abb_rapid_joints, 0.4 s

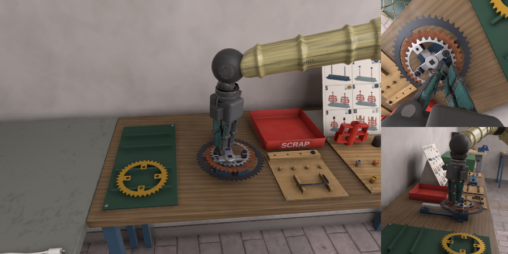R joints 130 25 59 100 125 75 124, 712 -21 94, 0 0 -100, 90 44 0, 15. Torso joints 432. Camera 119 229 558, 81 -20 -55, -25 -97 -2
MoveAbsJ [130.4,24.9,58.9,99.9,124.7,75.0,124.1], vmax, fine, tool0;
g_MoveTo 14.8;
Set_torso [431.9];

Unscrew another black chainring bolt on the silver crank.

MoveAbsJ [132.6,23.0,55.3,98.9,127.6,72.8,145.6], vmax, fine, tool0;
g_MoveTo 0.0;
Set_torso [430.9];
